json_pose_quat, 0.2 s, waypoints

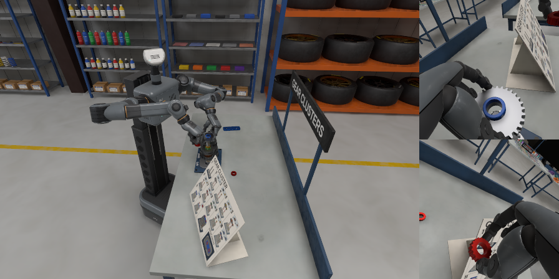R 530 -266 1168, 1 0 -100, 100 6 1, 14, tips 16 25 123, 25 67 124, 6 45 63, -14 42 56. L 491 -78 1087, -14 -40 -91, -97 23 5, 52, tips 18 0 124, 28 -92 125, 6 -45 64, -14 -43 56. Base. Camera 1071 -1065 1881, -41 70 -58, 86 50 0
{"right": {"position": [0.530, -0.266, 1.168], "rotation": [0.002, 0.687, 0.727, 0.003], "gripper": 0.014, "thumb": [0.016, 0.025, 0.123], "index": [0.025, 0.067, 0.124], "middle": [0.006, 0.045, 0.063], "ring": [-0.014, 0.042, 0.056]}, "left": {"position": [0.491, -0.078, 1.087], "rotation": [0.183, 0.611, -0.762, 0.114], "gripper": 0.052, "thumb": [0.018, 0.000, 0.124], "index": [0.028, -0.092, 0.125], "middle": [0.006, -0.045, 0.064], "ring": [-0.014, -0.043, 0.056]}, "base": [0.000, 0.000, 0.000]}

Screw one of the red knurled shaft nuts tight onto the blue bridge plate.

{"right": {"position": [0.529, -0.266, 1.169], "gripper": 0.000, "thumb": [0.024, 0.059, 0.110], "index": [0.022, 0.034, 0.108], "ring": [-0.013, 0.042, 0.057]}, "left": {"position": [0.492, -0.078, 1.073], "rotation": [0.184, 0.610, -0.762, 0.116], "gripper": 0.037, "thumb": [0.024, -0.042, 0.119], "index": [0.024, -0.052, 0.119], "ring": [-0.013, -0.043, 0.056]}}
